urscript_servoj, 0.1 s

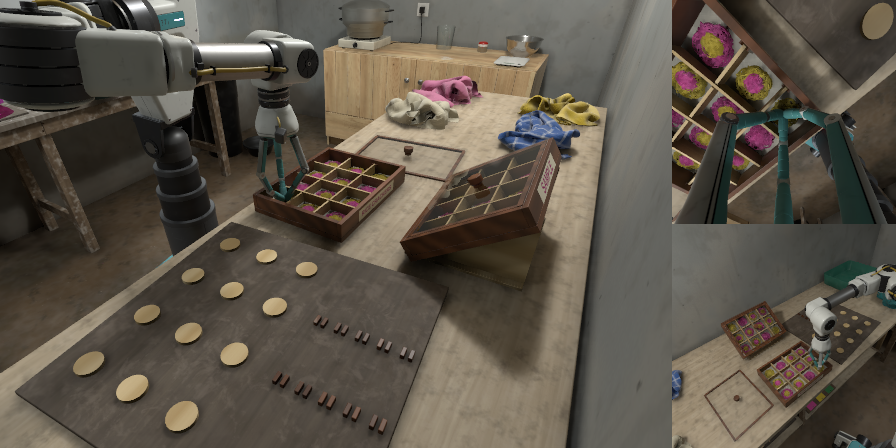R joints 102 47 -102 117 -90 82 64, 429 -126 35, 0 0 -100, -100 -10 0, 0, tips 0 -7 199, 5 2 199, -5 2 199. Torso joints 269. Base. Camera 836 -779 472, -33 76 -56, 92 39 -1
servoj([1.7862, 0.8261, -1.7817, 2.0480, -1.5680, 1.4231, 1.1161])
rq_move(255)
set_thumb([0.000, -0.007, 0.199])
set_index([0.005, 0.002, 0.199])
set_middle([-0.005, 0.002, 0.199])
set_torso([0.269])
set_base([0.000, 0.000, 0.0000])

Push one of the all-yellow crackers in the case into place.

servoj([1.7865, 0.8308, -1.7820, 2.0568, -1.5691, 1.4231, 1.1205])
set_thumb([0.000, -0.002, 0.198])
set_index([0.000, -0.002, 0.197])
set_middle([0.000, -0.002, 0.197])
set_base([0.000, 0.000, -0.0001])
